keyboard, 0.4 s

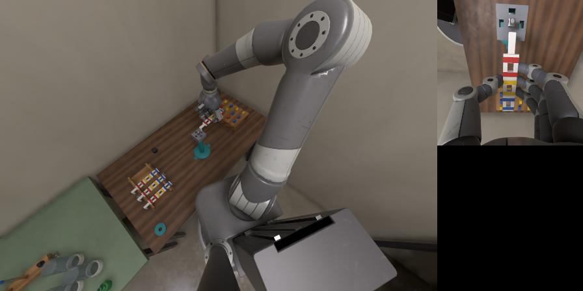R -41 614 538, -1 100 2, -75 -3 66, 22, tips 0 -24 175, 30 21 178, 0 21 178, -30 21 178. Base. Camera 869, 0 86 50, 100 0 0

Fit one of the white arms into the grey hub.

> d1 f8 i1 x15
